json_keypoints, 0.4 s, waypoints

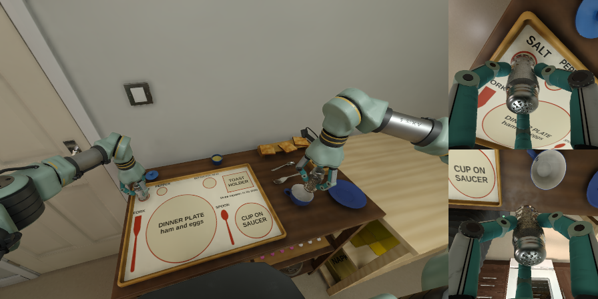R 379 -385 230, 0 0 -100, -45 -90 0, 32, tips 0 -17 145, 22 16 146, -23 16 146. L 629 195 56, 0 0 -100, 94 -35 0, 36, tips 0 25 146, 23 -13 147, -23 -14 146. Base. Head -15 40. Camera 109 -25 651, 74 -20 -65, -27 -96 0
{"right": {"points": [378.7, -385.0, 349.7, 390.4, -361.9, 229.7, 367.2, -408.6, 229.8], "thumb": [0.0, -17.1, 145.1], "index": [22.0, 16.2, 146.3], "middle": [-22.5, 16.4, 146.1]}, "left": {"points": [628.4, 194.5, 175.6, 655.2, 184.8, 55.7, 602.6, 204.5, 55.5], "thumb": [0.0, 24.7, 146.2], "index": [22.9, -13.3, 146.6], "middle": [-23.4, -13.7, 146.3]}, "base": [0.0, 0.0, 0.000], "head": [-0.270, 0.698]}

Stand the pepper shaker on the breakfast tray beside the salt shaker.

{"right": {"points": [449.5, -363.9, 296.0, 460.9, -349.7, 175.9, 437.0, -377.9, 176.0], "thumb": [1.0, -10.0, 142.0], "index": [0.2, 9.2, 136.4], "middle": [-1.4, 8.7, 136.3]}, "left": {"points": [628.4, 194.7, 193.5, 662.9, 182.1, 73.6, 594.8, 207.6, 73.4], "thumb": [0.0, 34.1, 146.2], "index": [30.4, -17.7, 146.6], "middle": [-30.0, -17.6, 146.3]}, "base": [-0.1, 0.0, 0.000], "head": [-0.270, 0.696]}
